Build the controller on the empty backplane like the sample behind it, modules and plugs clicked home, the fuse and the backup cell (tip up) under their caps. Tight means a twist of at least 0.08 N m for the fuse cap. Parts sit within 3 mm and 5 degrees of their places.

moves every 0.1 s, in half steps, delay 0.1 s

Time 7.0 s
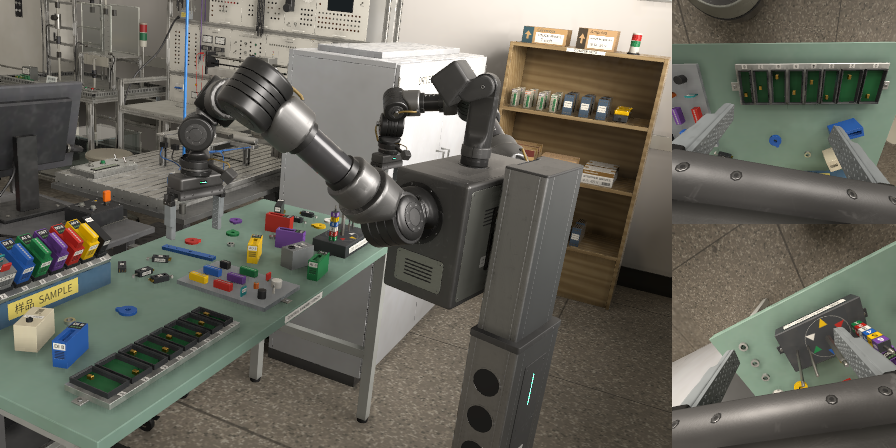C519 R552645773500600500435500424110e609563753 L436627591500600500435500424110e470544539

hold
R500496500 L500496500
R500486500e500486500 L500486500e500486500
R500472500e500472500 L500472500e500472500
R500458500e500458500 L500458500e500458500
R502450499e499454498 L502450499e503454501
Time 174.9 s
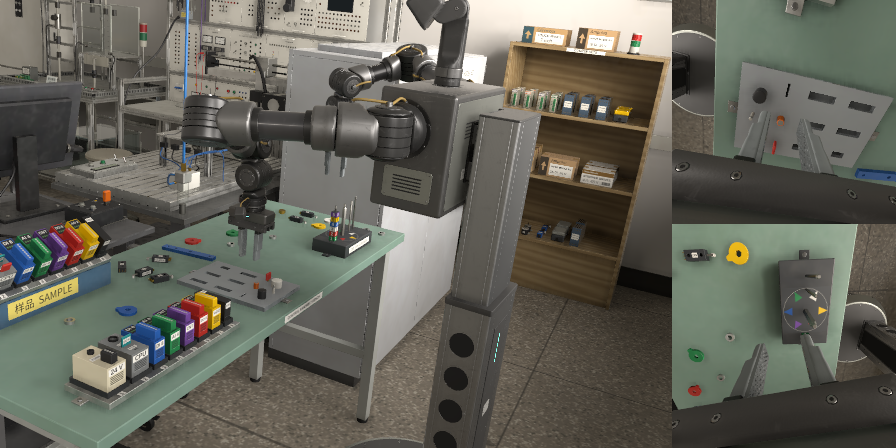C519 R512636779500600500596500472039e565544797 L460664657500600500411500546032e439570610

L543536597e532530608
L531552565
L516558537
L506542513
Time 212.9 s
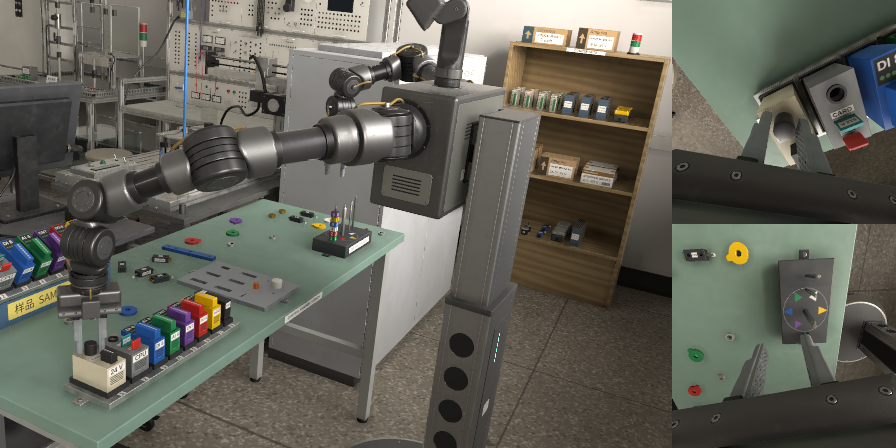C519 R512636779500600500596500472039e565544797 L398673541500600500588500548029e453576548

L500500500500390500500
L500498500500390500500
L500500500500390500500
L500500500500390500500
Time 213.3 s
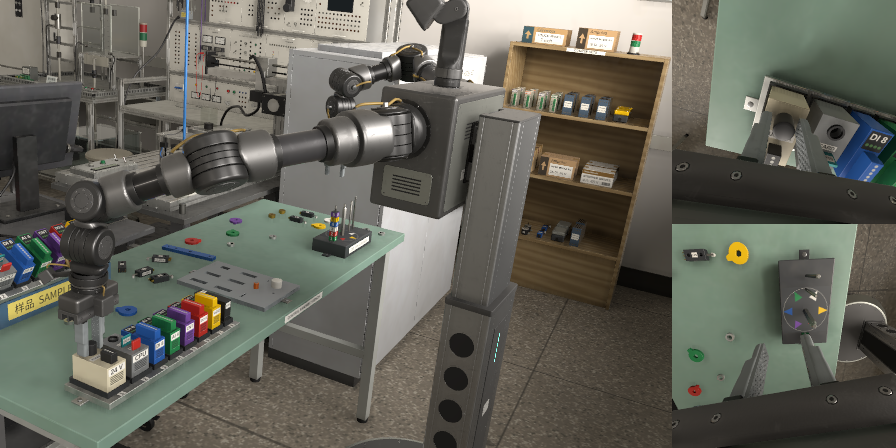C519 R512636778500600500596500472039e565543797 L398674541500600500539500592029e453577548

L501500502500388500500
L500500500500390500500
L500500500500390500500
L502500499500396500490
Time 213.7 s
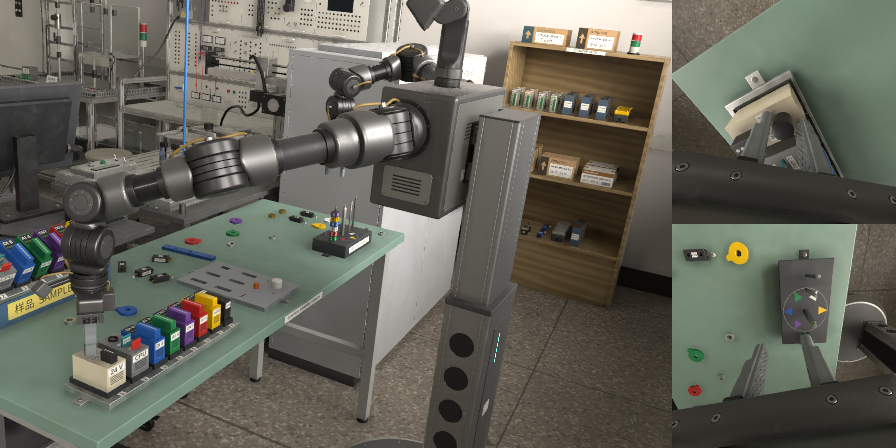C519 R512636778500600500596500472039e565543797 L398674541500600500455500589029e454580548

L500498500500432500500
L500498500500470500500
hold
L500500500500508500500
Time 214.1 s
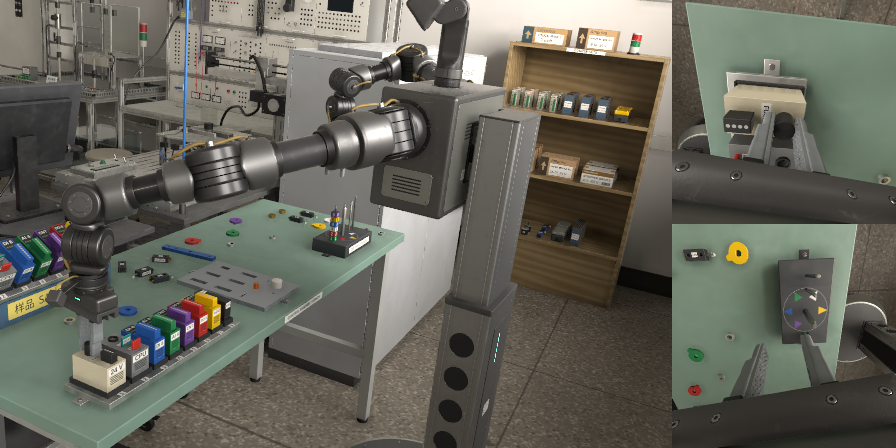C519 R512636778500600500596500472039e565543797 L398674540500600500418500557022e454582548

L500500500500542500496
L500500500500578500500
L500500500500600500500
L500500500500604500500
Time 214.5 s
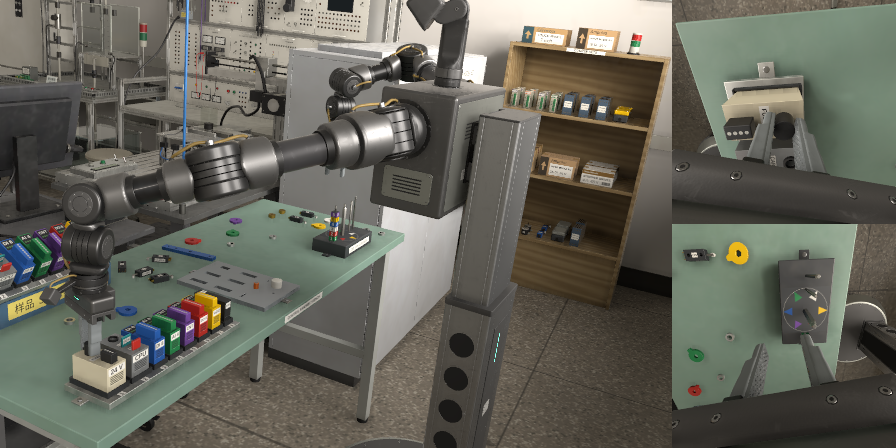C519 R512636779500600500596500472039e565543797 L398674540500600500435500576022e454581548

L500500500500604500500
L500500500500604500500
L500500500500604500500
L500500500500604500500
